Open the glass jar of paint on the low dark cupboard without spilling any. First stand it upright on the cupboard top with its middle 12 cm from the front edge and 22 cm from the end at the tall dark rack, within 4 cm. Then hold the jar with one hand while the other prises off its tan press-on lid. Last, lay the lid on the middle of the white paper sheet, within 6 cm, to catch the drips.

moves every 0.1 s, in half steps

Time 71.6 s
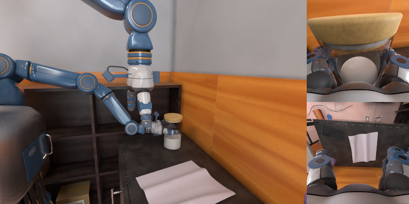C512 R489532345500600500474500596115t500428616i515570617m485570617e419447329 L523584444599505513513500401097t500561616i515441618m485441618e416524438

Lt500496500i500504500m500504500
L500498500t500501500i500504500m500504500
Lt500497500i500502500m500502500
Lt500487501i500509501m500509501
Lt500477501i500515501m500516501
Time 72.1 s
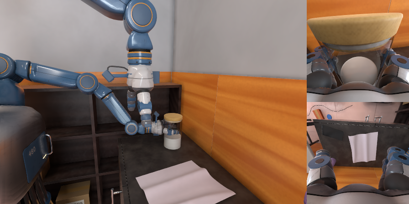C512 R489532345500600500473500596115t500428616i515570617m485570617e419447329 L523584444599505513513500401095t500560616i515442618m485442618e416524438

Lt500476500i500518501m500518501
L498496501t500475499i500520500m500520500
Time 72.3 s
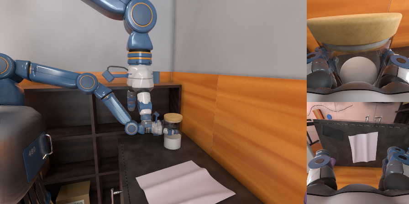C512 R489532345500600500473500596115t500428616i515570617m485570617e419447329 L523584444599505513513500401092t500558616i515443618m485443618e416524438

L498490501t500476499
L500478500
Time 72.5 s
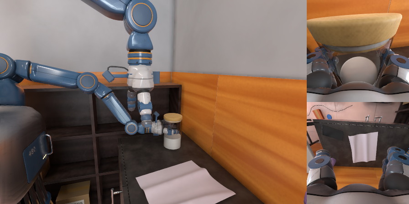C512 R489532345500600500474500596115t500428616i515570617m485570617e419448329 L522584444599506513513500401092t500557616i514443618m484443618e416524438

L500466500
L500456500
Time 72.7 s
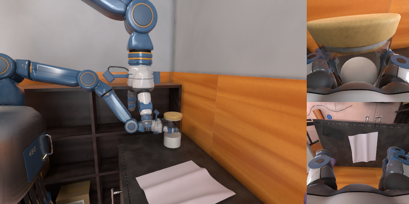C512 R489532345500600500473500596115t500428616i515570617m485570617e419448329 L523581444599506513513500401092t500557616i513443618m483443618e417521439

L500458500
L502472499i503520500m503520500
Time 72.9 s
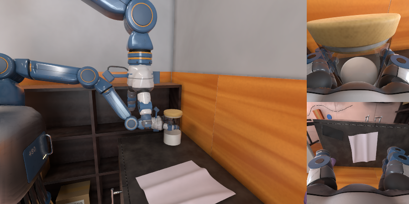C512 R489532345500600500474500596115t500428616i515570617m485570617e419447329 L523577444599506513513500401092t500557616i513443618m483443618e417517440

hold
hold
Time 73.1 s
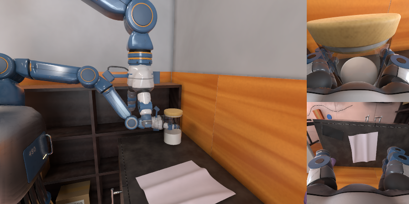C512 R489532345500600500474500596115t500428616i515570617m485570617e419447329 L523577444599506513513500401092t500557616i513443618m483443618e417516440

L497494499
hold
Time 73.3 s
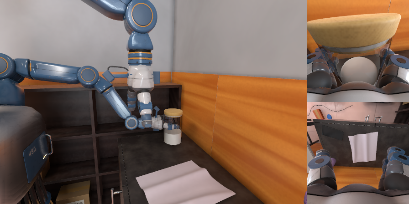C512 R489532345500600500474500596115t500428616i515570617m485570617e419447329 L523577444599506513513500401092t500557616i513443618m483443618e417516440

L495494498
L479494491e502478499
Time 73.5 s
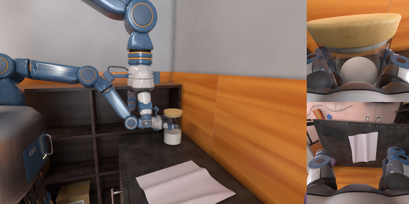C512 R489532345500600500473500596115t500428616i515570617m485570617e419447329 L522577444599505513513500401092t500557616i513443618m483443618e417516440

R497498504 L459494480
R496502518501500497500 L433494466
